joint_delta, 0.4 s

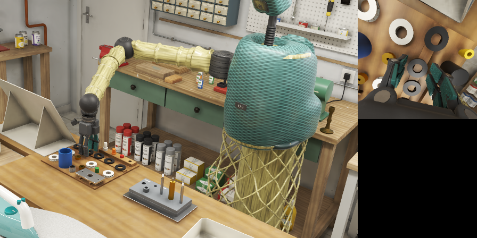R joints 92 69 71 103 -93 -73 -70, 686 -472 34, 0 0 -100, -97 -24 0, 57. Torso joints 684. Camera 1878 1053 1042, -70 -59 -39, -67 74 9

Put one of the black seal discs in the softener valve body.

R501499499500497497502481
